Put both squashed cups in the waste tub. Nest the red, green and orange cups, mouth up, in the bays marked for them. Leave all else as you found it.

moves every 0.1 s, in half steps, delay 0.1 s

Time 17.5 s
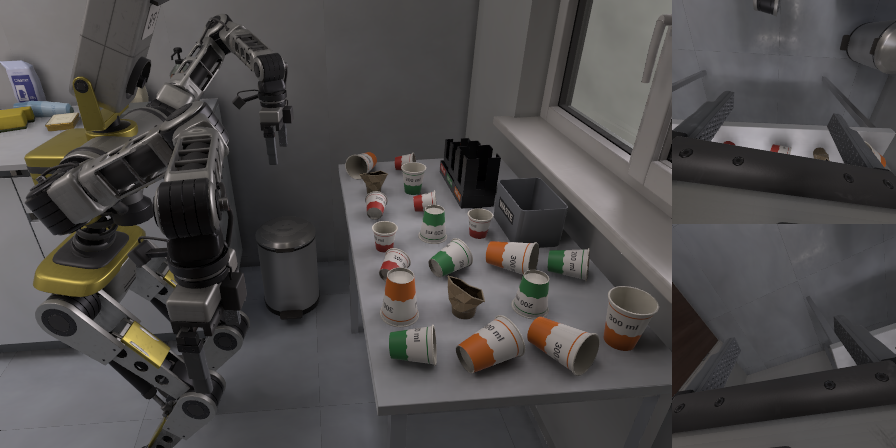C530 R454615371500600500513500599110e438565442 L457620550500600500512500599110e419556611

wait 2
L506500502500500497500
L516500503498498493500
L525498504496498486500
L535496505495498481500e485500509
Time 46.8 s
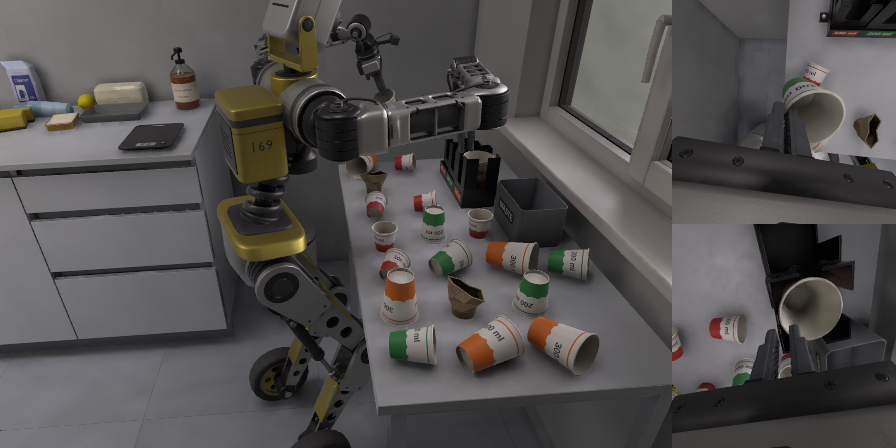C530 R581627563510600501599490507020e568574492 L534609634535593514495517402004e446575648

R483512394495546532500 L570496435473434502500
R480522394493548531500 L571500434472434503500
R479530396491546531500 L572502432473432502500
R479532396486546530500 L571500431473430502500
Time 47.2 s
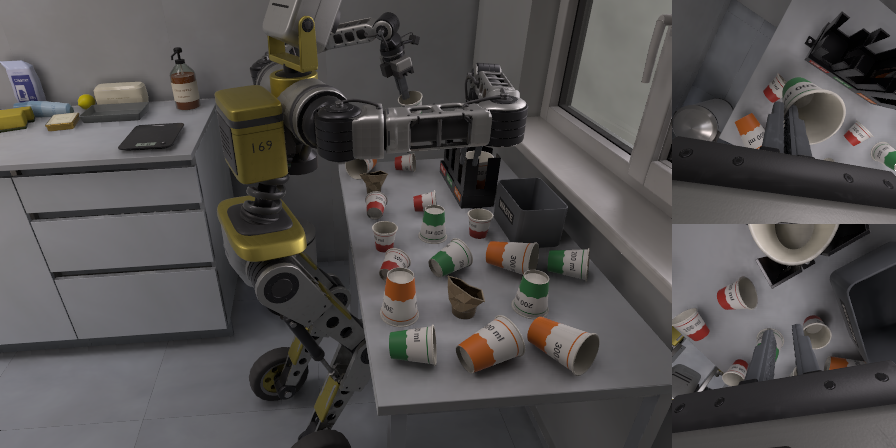C530 R577630541488599498596511474020e571576474 L549608620528596510542497409004e468572647

R479536396485544529500 L573500431475428503500
R477538397483542527500 L573504431476426504500
R478542400480542528500 L575506429478426505500
R476544402479540527500 L575510429479426507500
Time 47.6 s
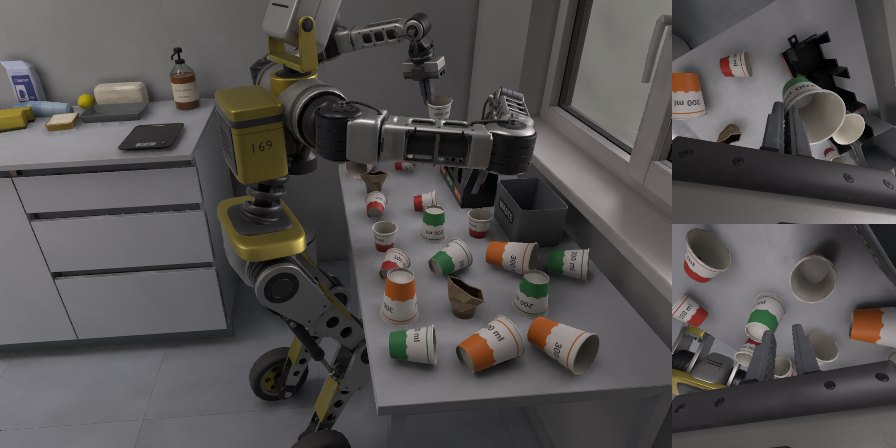C530 R572639516464593494575525439020e568583452 L567609604520598505586485451004e495570636

R474546408480534525500 L572516432481428508500
R474546420481530521500 L566520437483434505500
R479538447486520514500 L545522457489454504500
R486526473492510507500 L526522477493474502500
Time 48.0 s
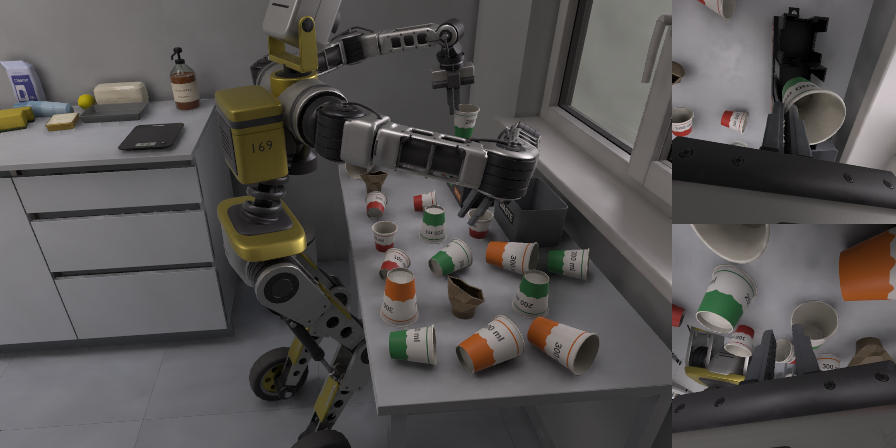C530 R567647501449586492557526422020e564586442 L579612591514599501599487493004e507571625

R493514489 L511514493497488500500
L504506498
R500500500
hold
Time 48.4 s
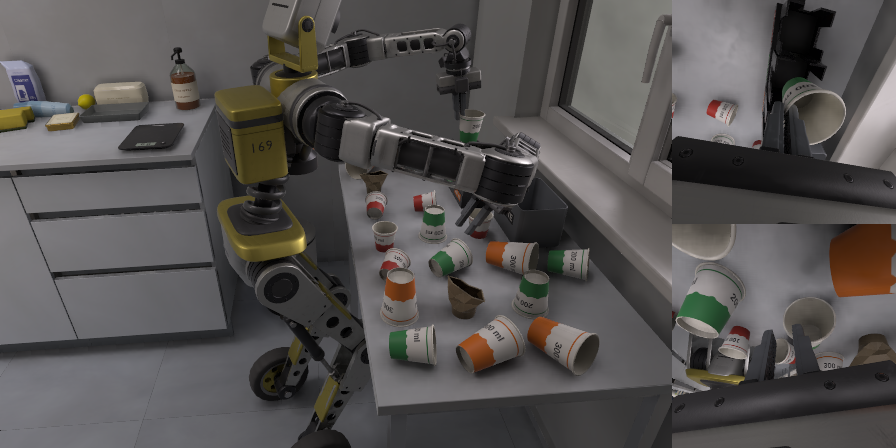C530 R566650498448585492554526420020e563588440 L582615590513599501599487501004e511572621

L499500502
hold
hold
L499500502
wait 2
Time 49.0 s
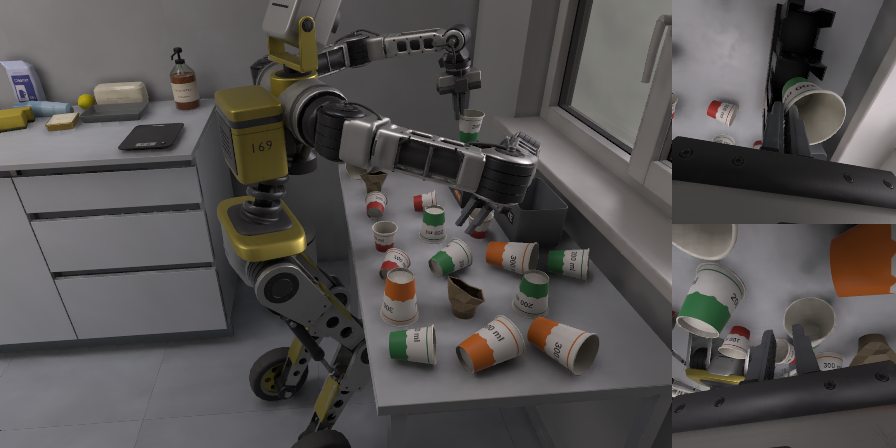C530 R566650498448585492555526420020e563588440 L581615590513599501599487501004e511572621

hold
R494502498506504492500 L498514499499498502500
R488504496511506483500 L498530499500496503500
R488506496510504485500 L500542500502496504500
R491510498506502489500 L500548500500496503500
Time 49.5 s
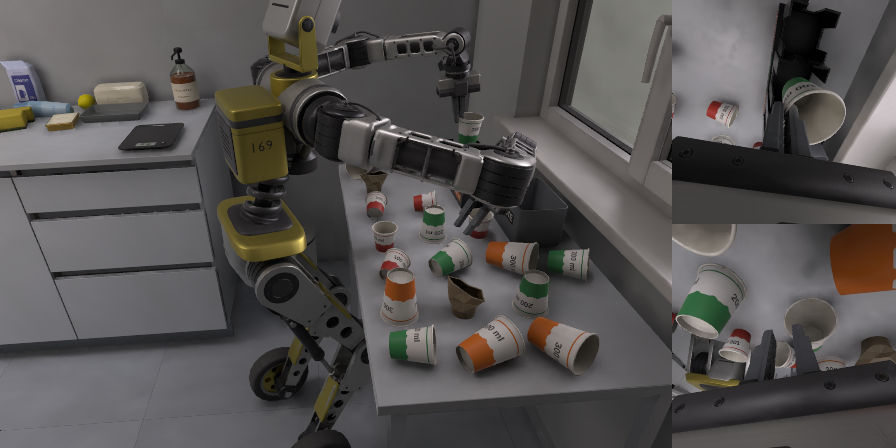C530 R564650498454589497555525420020e560587434 L581619590511599501599489503004e511575621

R491518498 L500554500
R488524498501500498500 L500554500500498503500
R487528500501500498500 L500554500
R487528500 L500552500500500500500
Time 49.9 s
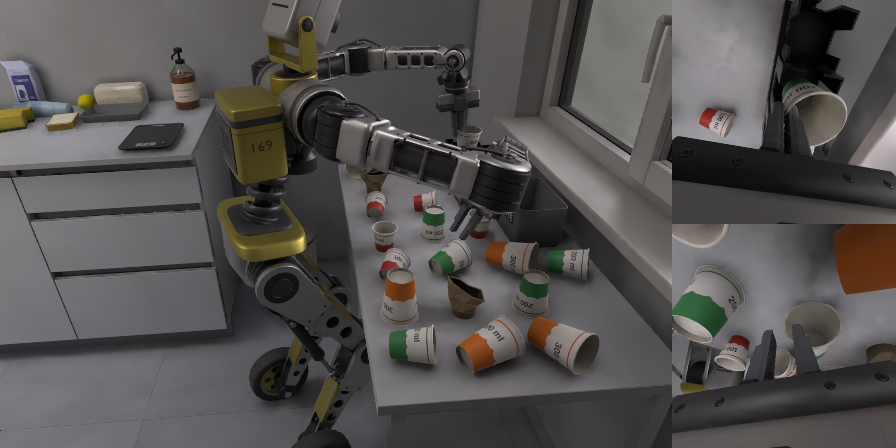C530 R562654498457590499555525420020e559588433 L581629590509600501599491505004e511579621

R487526500 L499546502
R488522498 L500538500
R493516499 L500526500
R497510500 L500516500
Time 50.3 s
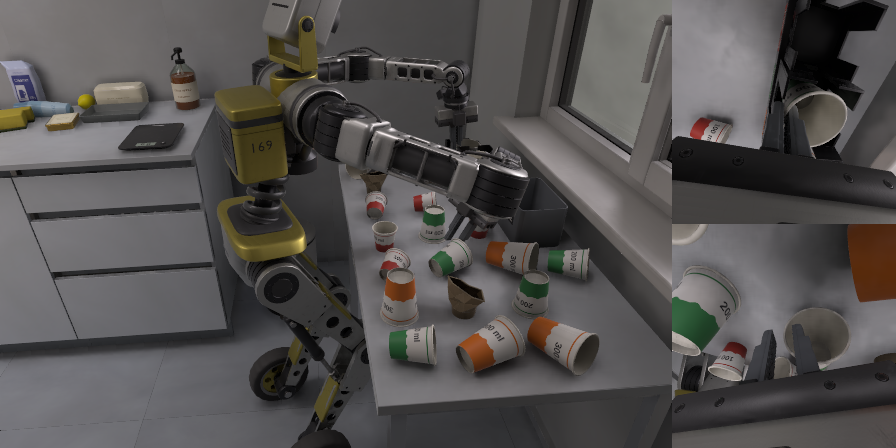C530 R560659498458591499555525420020e559590433 L581639590509600501599491505004e511584621

L500508500
R498502499 L500504500
hold
R500500500
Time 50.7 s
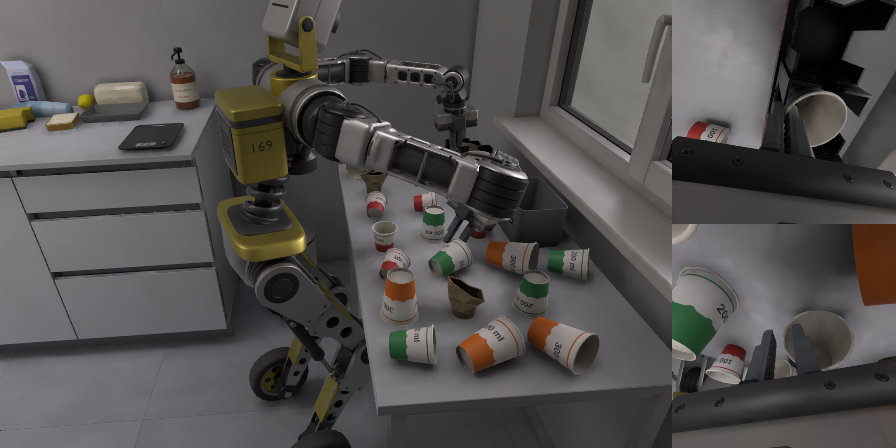C530 R559661498458591500555525420020e559591433 L581641590509600501599491505004e511585621

R500500500500500500480 L500500500500500500510
hold
hold
hold
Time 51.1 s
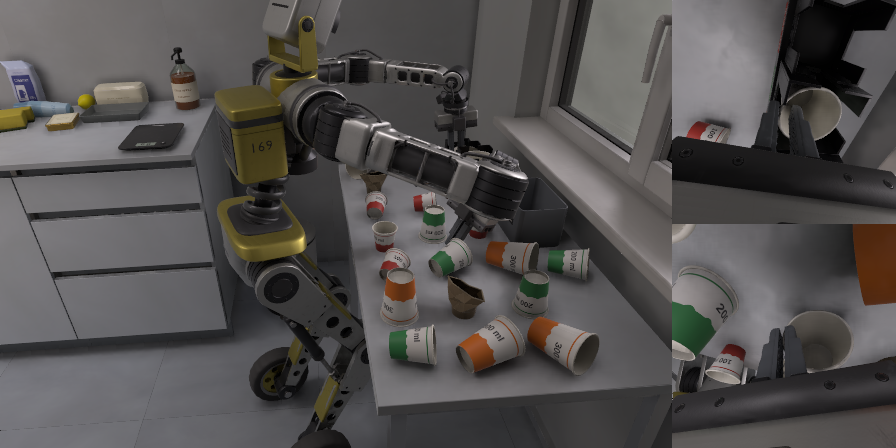C530 R559661497458591499555525420004e559591433 L581641590509600501599491505014e511585621

hold
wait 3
L501500498
hold
hold
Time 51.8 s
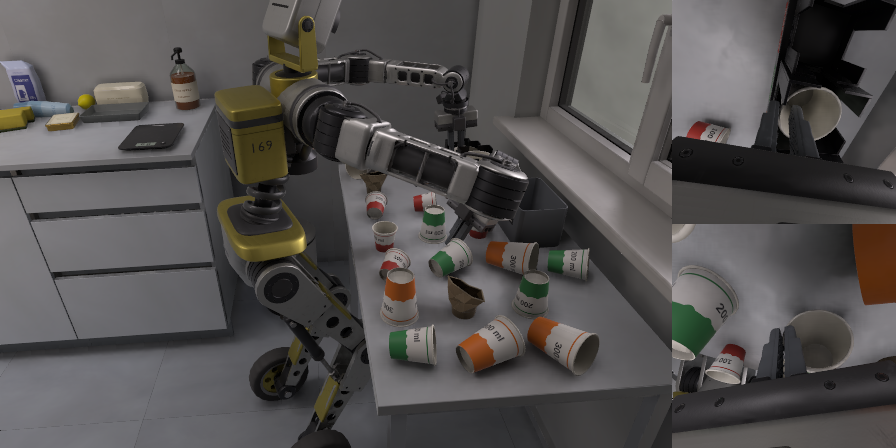C530 R559661497458591499555525420004e559591433 L581641590509600501599491505014e511585620

hold
hold
L500488500
L497476500500502500500
L489456501504518501500
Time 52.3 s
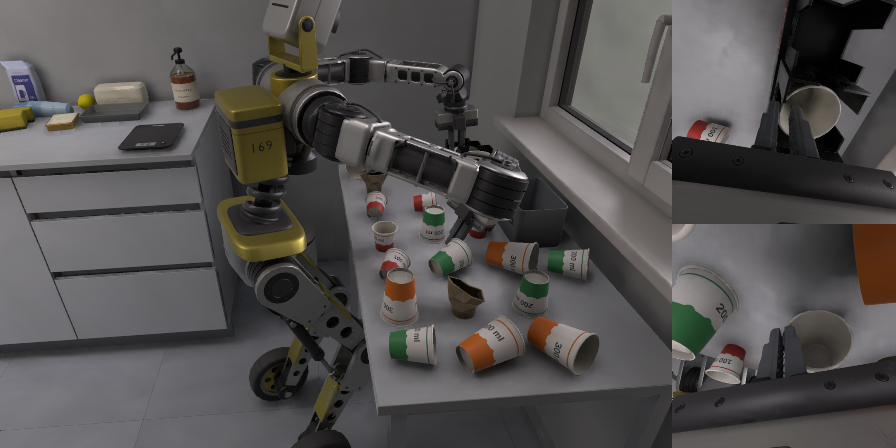C530 R559661497458591499555525420004e559591433 L581639590509600501599491504014e511584621

L476446504510536503506
L458458507516560505500
L443480511521580509500
R500490500 L436494513523588513500
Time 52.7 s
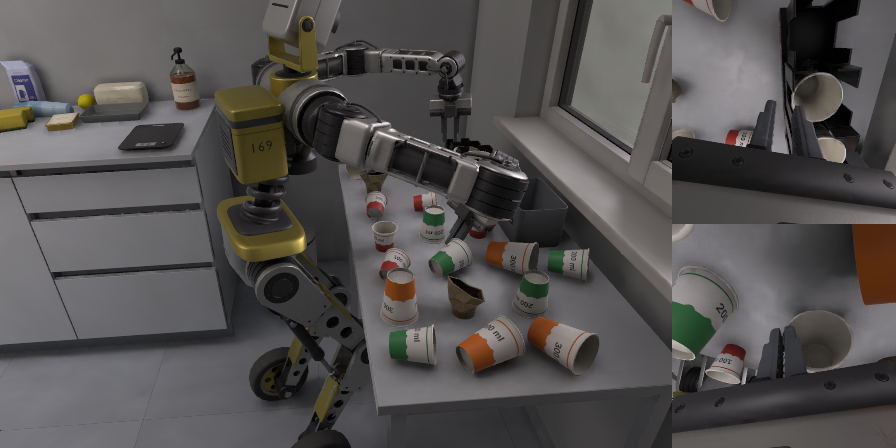C530 R559661497458591499555525420004e559591433 L574631591508599507595494471020e509579623

R500474503 L439500512520588516500e477480522
R504442511501502496500 L439504512521588519500
R507416523499504492500e507460501 L437506511519588521500
R515402548499508482500e518456519 L436506513520588523500
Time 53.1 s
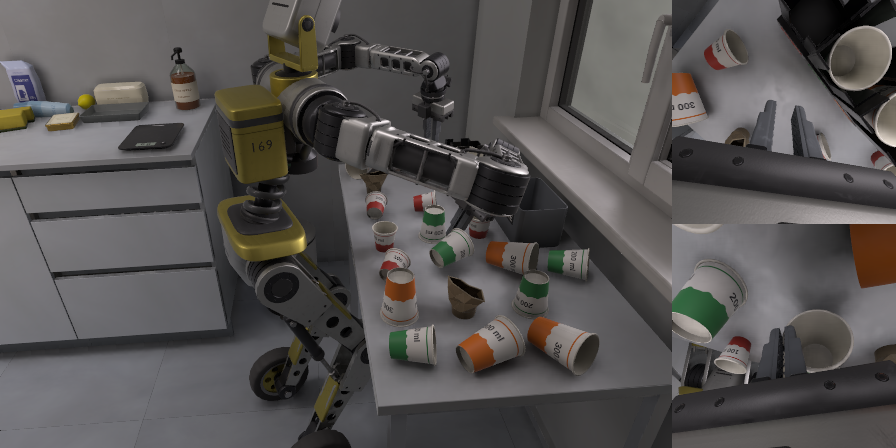C530 R560649500461592500555523420004e559586432 L559631594504598520550515415020e503575630

R522402574501510470500 L438508514517588527500
R530410593502512463500 L438510514517586529500
R534418604503514458500 L439510512516586531500
R536428611503516454500 L438510514517586534500
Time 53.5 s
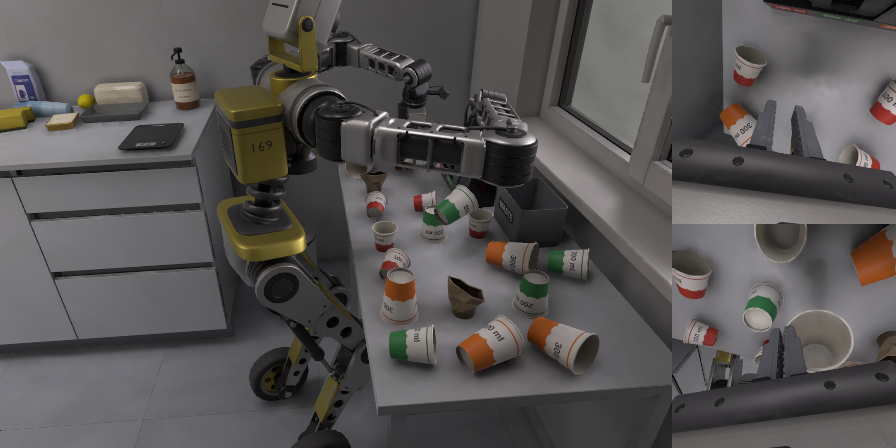C530 R565632515482598503553512416004e564579440 L547633596501595530493530405020e499574633

R538434615505518453500 L438512514515584535500
R539440618508518452500 L438512514514582540500
R539444621509518451500 L438514514515582542500e491488505
R540448622513518449500 L438514514513582544500e493470502
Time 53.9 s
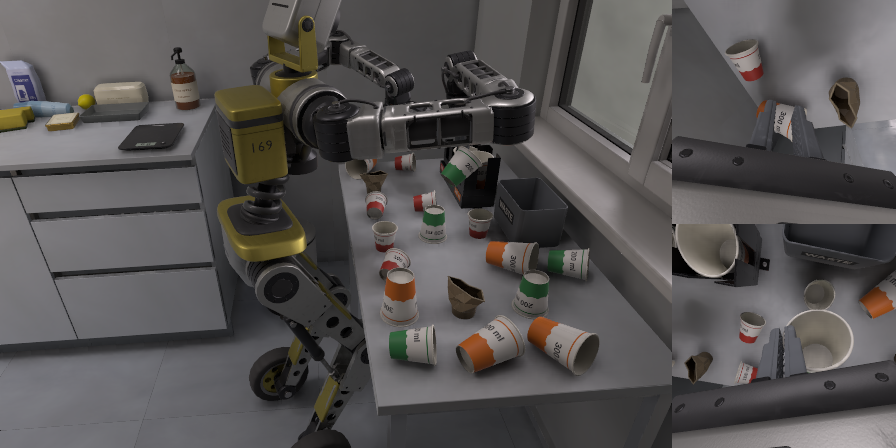C530 R573618540517598507543499410004e570570462 L534635599498591541432529433020e496573635

R541452625513516449500 L438514514512580546500e496468499
R542458626514516447500 L438516514511578550500e497482500
R541466628516516448500 L436520516510576552500
R541474628517516447500 L437520518509576553500
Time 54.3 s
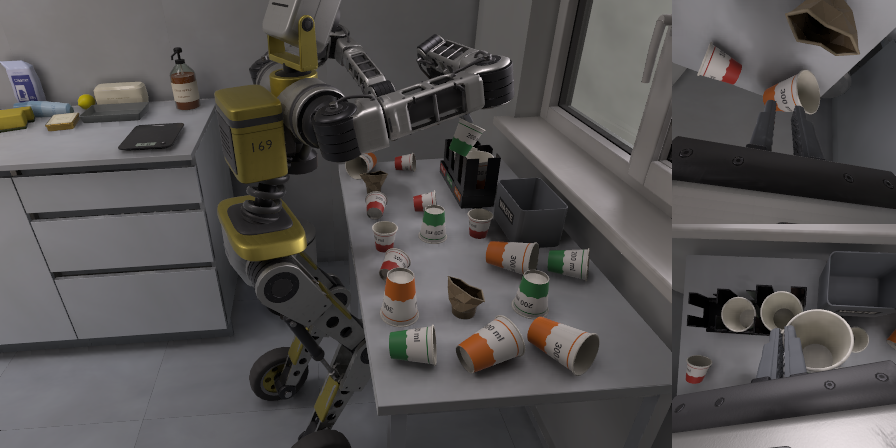C530 R582608567554584511529493405004e568561487 L521639602495586551401502486020e494568635

R541486628517514447500 L437520518510574554500
R537510617519512451500 L438524520507570555500
R531532599515508458500 L444526522507562552500
R520542562511504473500 L459524519506544538500
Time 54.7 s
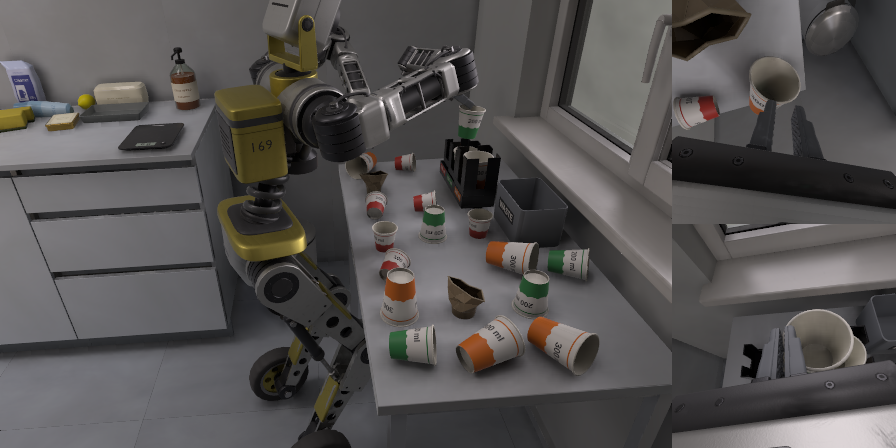C530 R589607593581558513517497402004e557563513 L507644606492579560414463536020e494569636

R510538526504502488500 L475520516502526522500
R506526502 L490512510501510511500
L497504503
R501504498500500500500
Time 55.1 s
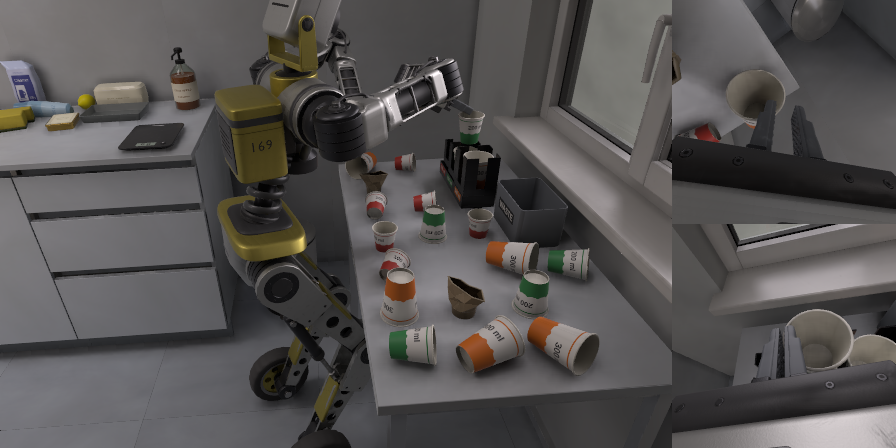C530 R591613599586550513516499401004e552570522 L502647609490577564428450549020e494571636

hold
R500504500 L500500500
R501514498 L499504504
R501526498 L498510509500502500500
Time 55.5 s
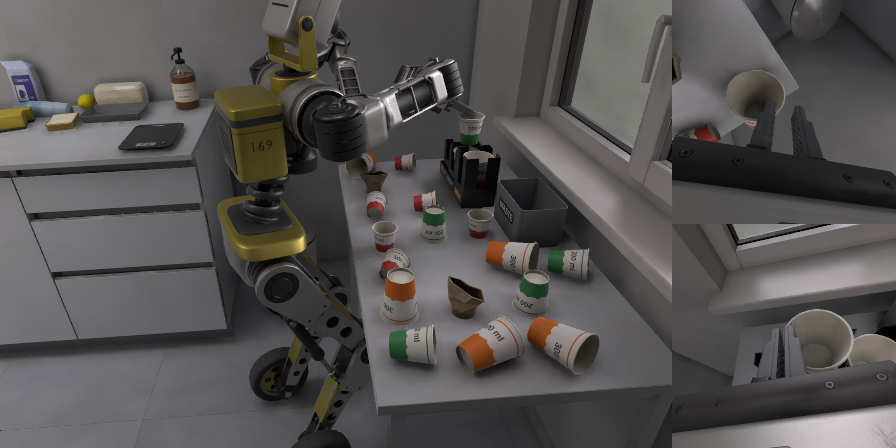C530 R591614599586550513516499401004e552571522 L502647609490577564428450549020e494571636

R501534498499500502500 L499514514
R500540500 L497516516
R500544500 L496518517498500499500
R500546500 L497520516
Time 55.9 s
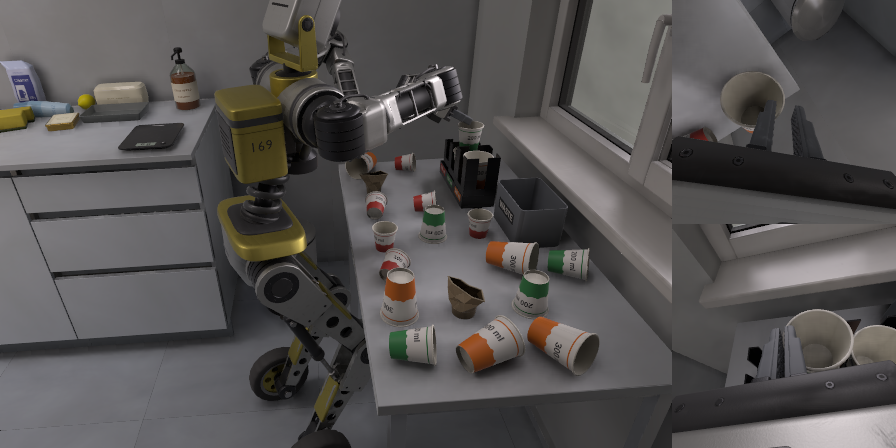C530 R591623599585551513516499401004e551575522 L502651613491577563428451549020e491572638

R500546500 L497520516
R500544500 L497518516
R500538500 L499516514
R498532499 L498514512
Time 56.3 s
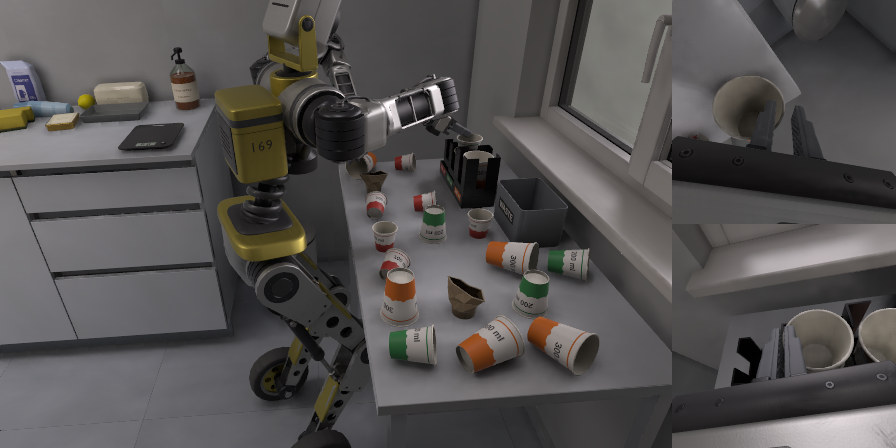C530 R591632599585551513516499401004e550581524 L501655616491577563428451550020e489574640

R500524500 L499510507
R500514500 L499506504
R500506500
R500502500
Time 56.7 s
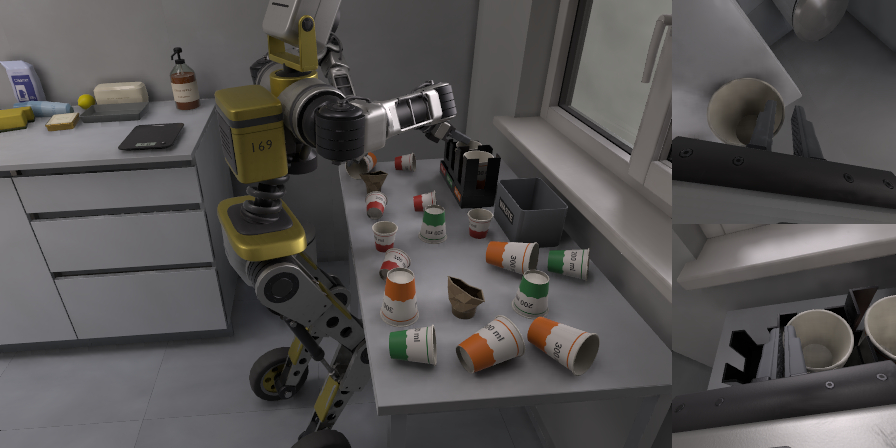C530 R591635599585551513516499401004e550583524 L501656617491577563428451550020e488574640

L500500500
R500500500502500501510 L500500500501500498480
hold
R500500500 L500500500
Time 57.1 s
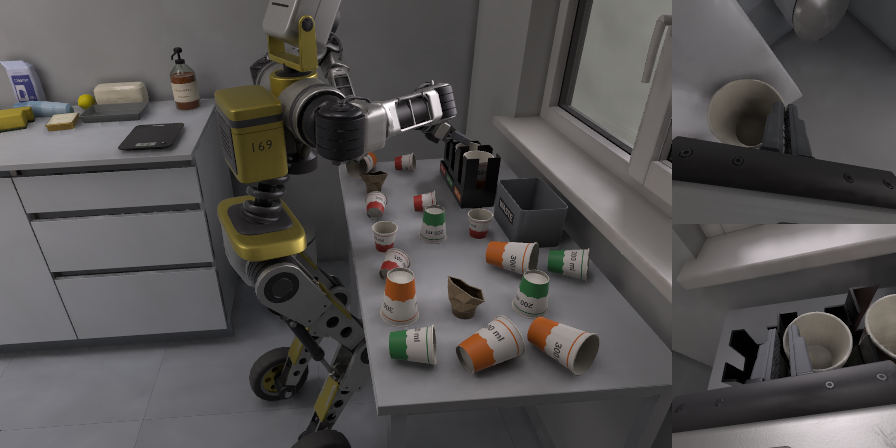C530 R591636599585551513516499401014e550583524 L501656617492577564428451549004e488574640

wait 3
R500490500
R499476494499500502506
R499454466495500509500
R498444432492500517500e550434438
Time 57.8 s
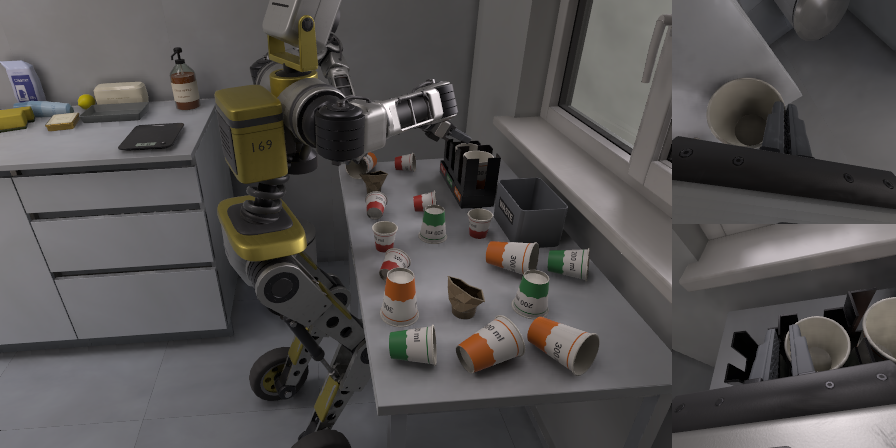C530 R591632598584552513516499401020e553579521 L501656617492577564428451549004e488574640

R498456393489500527500
R492478366485500534500
R492496350483500537500 L500490500
R490504349483498540500 L501476498497500500500e494476501
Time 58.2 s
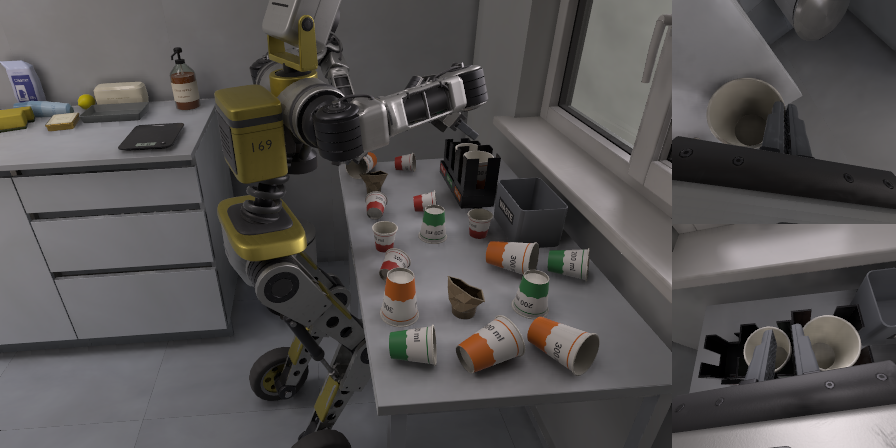C530 R590624574572569508517494402020e566568497 L501656617492577564428451549004e488574640

R489510348483498540500 L516448490493496497500e482460506
R487514346483498540500 L533424478483492492500e467448509
R487518346485496542500 L557416464468484485500e456446511
R486518348486496540500 L578418450457478481500
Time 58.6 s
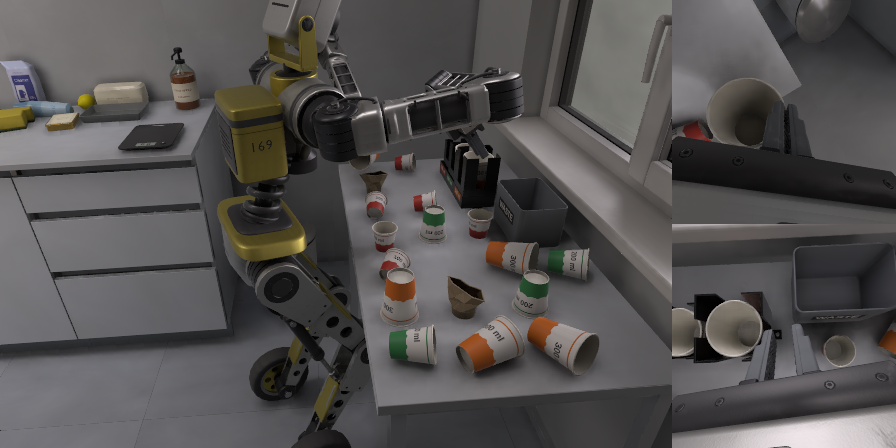C530 R588626546553585501521488403020e570566475 L505646615492581558425457550004e484567641

R486520348486496540500 L592422440451474478500
R486522348486496543500 L597426437448472482500
R483524348487496541500e452514377 L598430435446472485500
R483526348487496541500e445512389 L601434432443470485500
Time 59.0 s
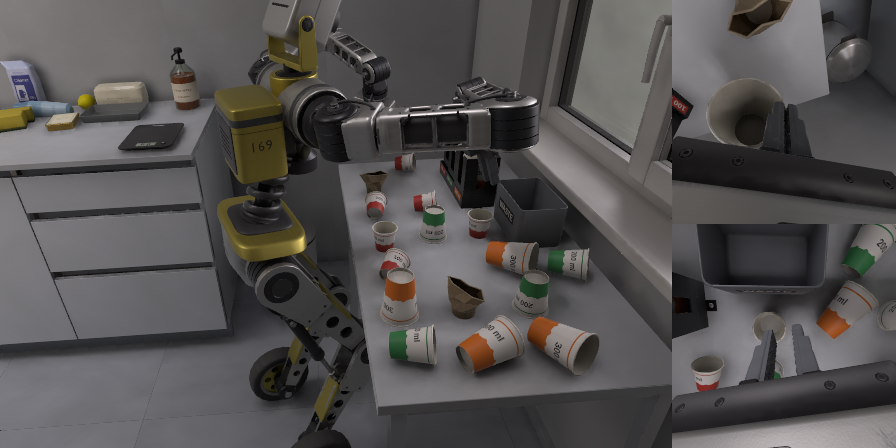C530 R585630514526596494528487405020e566569445 L523629603497596526412485545004e479559642

R484526351489496540500 L601436432442468489500
R484526351490496541500 L603438432442468492500
R481530351490496541500 L605440430440468495500
R481530354492496539500 L605442430439468500500e548516479
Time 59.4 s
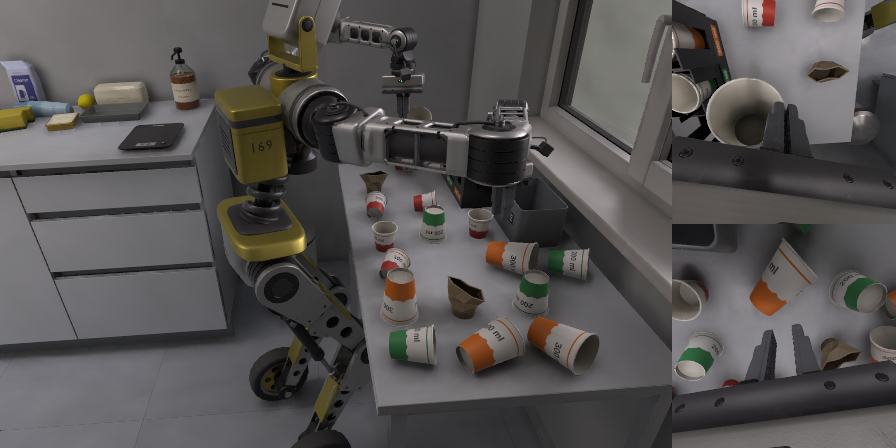C530 R582635482497599487535489407020e553573424 L545615589504599484403508525004e484560640

R480532356492496539500 L605448430438470504500e555522473
R479536357493496538500 L605454430435470507500e562532468
R477542366494496536500 L602468433437474511500
R477544382495496532500 L593484441443478511500
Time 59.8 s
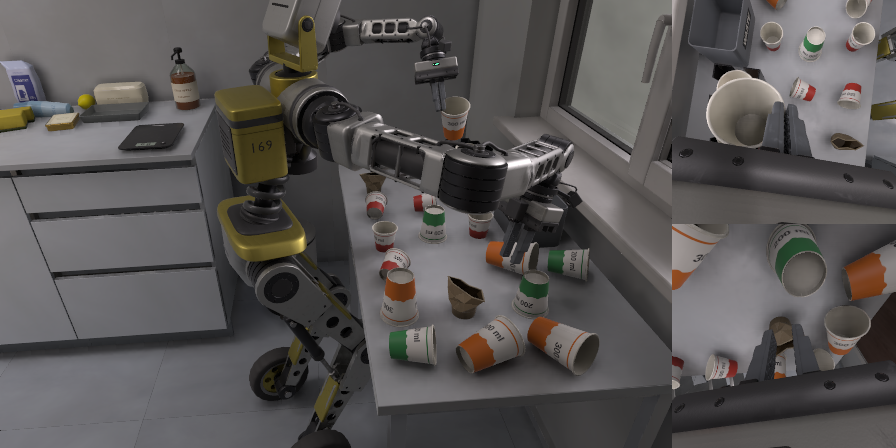C530 R578642451469593482540495408020e542577413 L567602573510581443401511497004e496564634

R478540418497496520500 L564510459461484507500
R484530456498498509500 L532526479481492505500
R491516482 L509520492493498502500
L501510498
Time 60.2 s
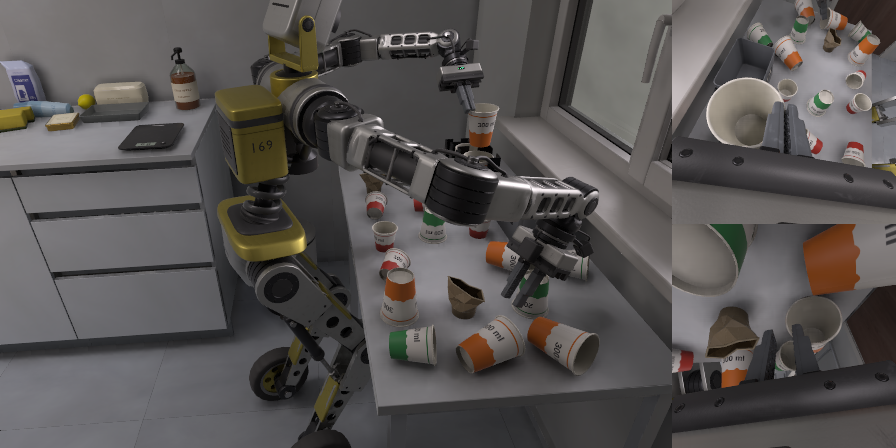C530 R573650432455587479542500409020e538579410 L582602565514562423401502484004e505574628

hold
hold
hold
hold
R496504499 L500514500502500501500
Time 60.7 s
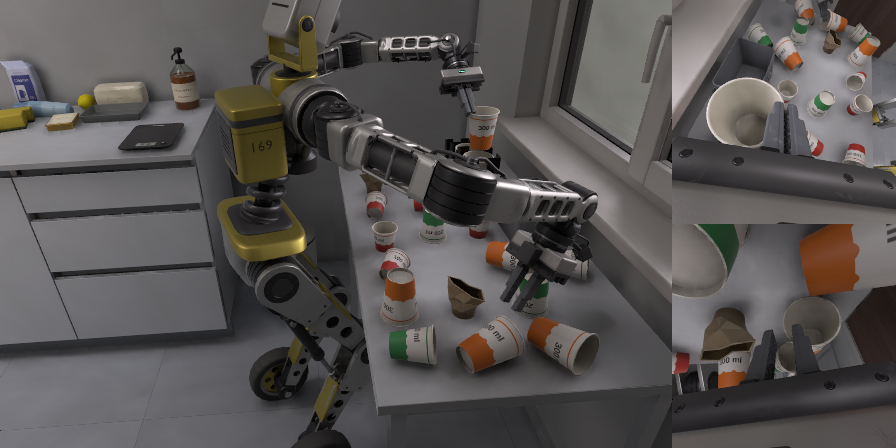C530 R573651432455587479542500409020e538579410 L582603564514561422401502484004e505574627

R491508498 L500528500
R490512497499500502500 L500538497500498503500
R490514497 L498544499
R488518496 L500548500502500501500
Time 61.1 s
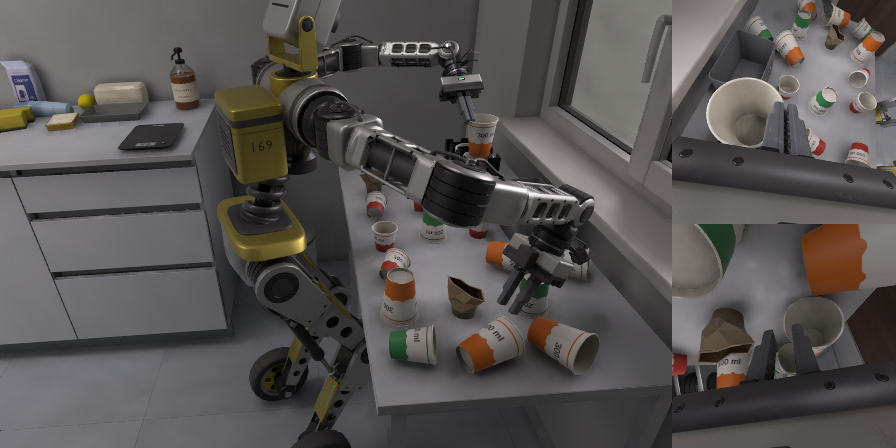C530 R571653431455587479542500409020e538579410 L582609564514562423401500483004e505577627

R487518494 L500550500502500501500
R488518496 L500550500
R488518496 L500550500
R491518495 L500548500
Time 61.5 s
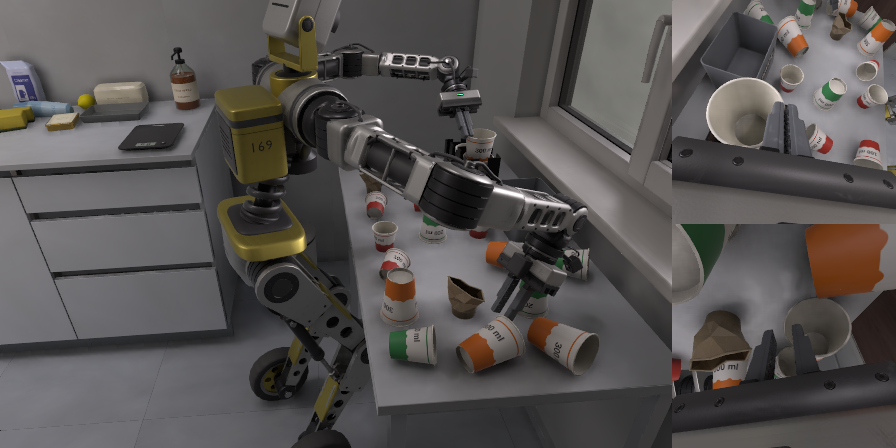C530 R568657430455586478542500409020e536580409 L582622564513562423402500483004e505583627

R491518495 L500544500
R493516497 L500540500
R494512498 L500532500
R496508499 L500522500
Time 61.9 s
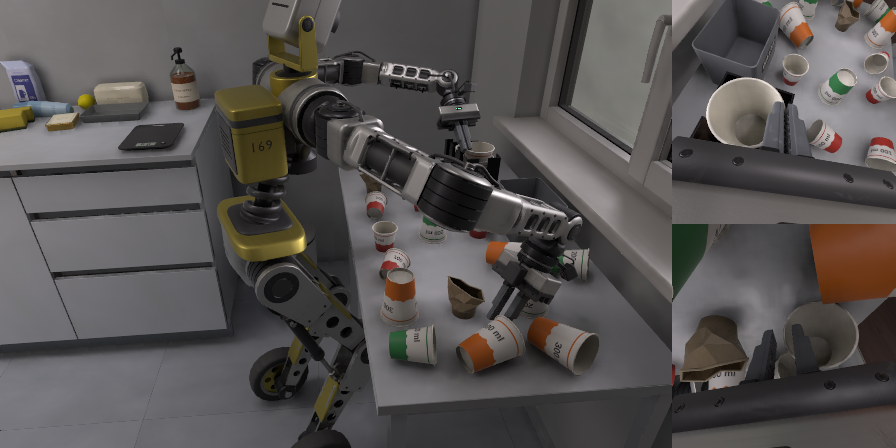C530 R567661429455586479542500409020e536580409 L582630564513562423402500483004e506588626

L500512500
R500502500 L500508500
hold
hold
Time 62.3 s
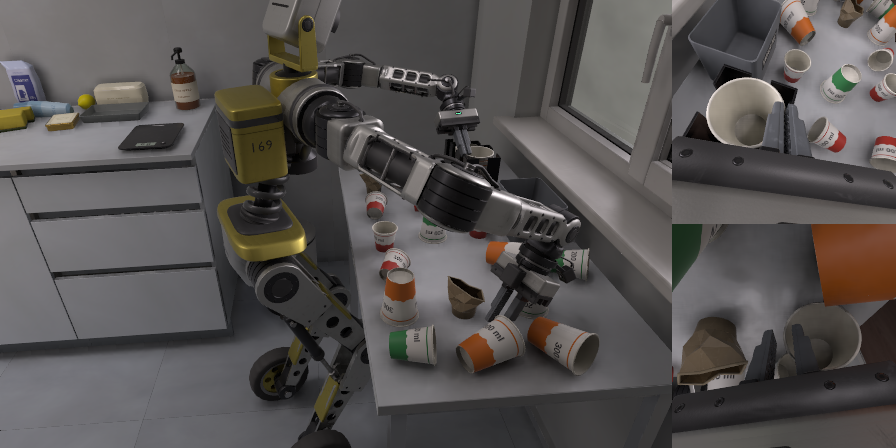C530 R566661429455586479542500409020e536580409 L582632564513562423402500483004e506589626

R500500500500500500480 L498500499500500500510
hold
hold
R498502499
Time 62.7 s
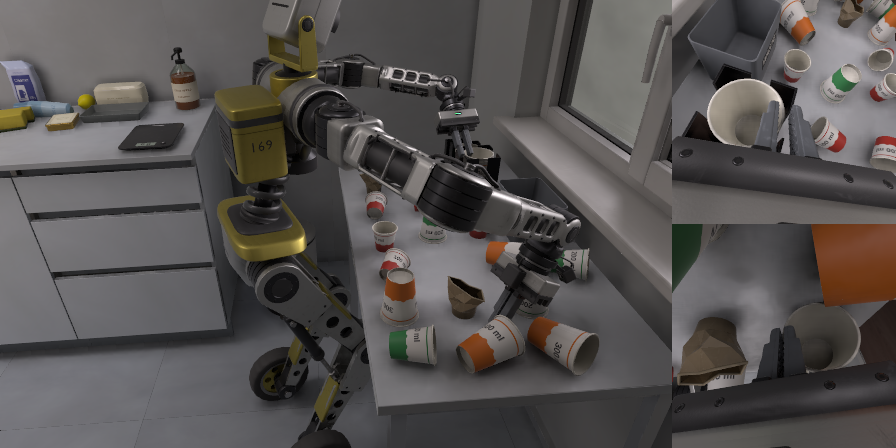C530 R566661429455586478542500409003e536580409 L582632564513562423402500483014e506589626

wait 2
R500490500 L500490500
R499474502 L497476497501502498507e499480504
R502438514504498498500 L480462484511516486500
R502408532511494499500 L458458466524532470500
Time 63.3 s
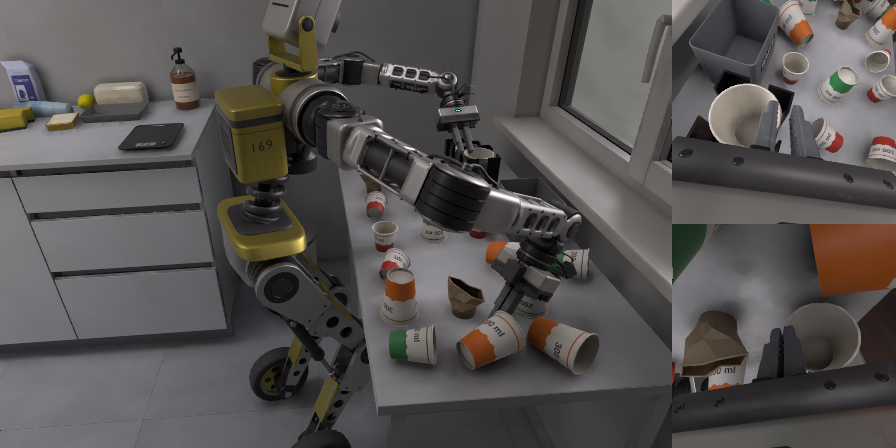C530 R566655430455587479543500410003e534580407 L580628563512564424401504487021e505585627

R506396566522490498500 L439474451531546458500
R511400596532484498500 L427494444535558454500
R513410618538480494500 L421510439538566453500
R514422629542480493500 L419516438538568456500e513464487
